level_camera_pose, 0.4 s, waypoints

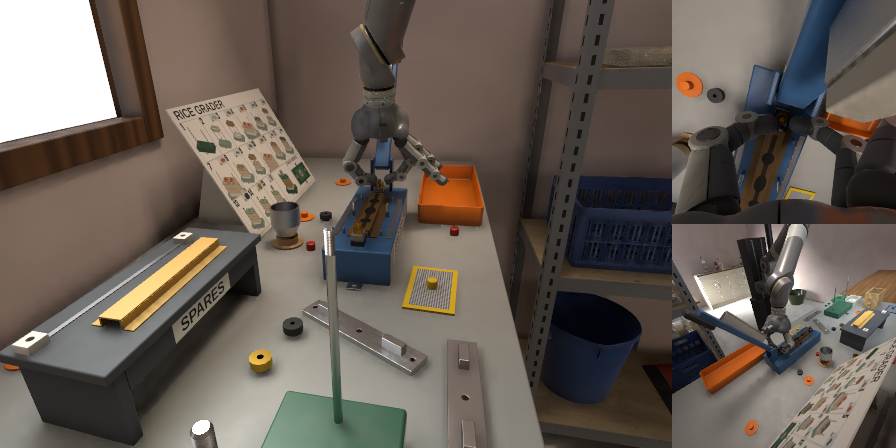R 87 267 847, 5 98 21, 100 -5 1, 13, tips 0 -20 158, 30 125 157, 0 17 160, -30 123 158. Base. Camera 356, -2 39 92, 100 4 0
R522567462505598521600495501013t500500500i500500500m500500500r500500500 B500500500

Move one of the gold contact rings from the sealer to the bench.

R522567462504598521600495501011t500497498i500493506m500495498r500494505
